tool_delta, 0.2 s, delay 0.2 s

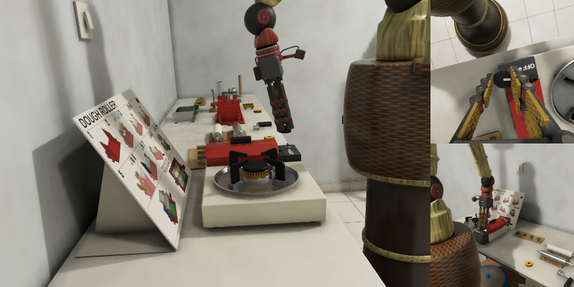R 176 223 979, 20 98 -4, -21 1 -98, 32. Base. Camera 371, -2 27 96, 100 7 0

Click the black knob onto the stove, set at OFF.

R504520516504500478468 B500500500
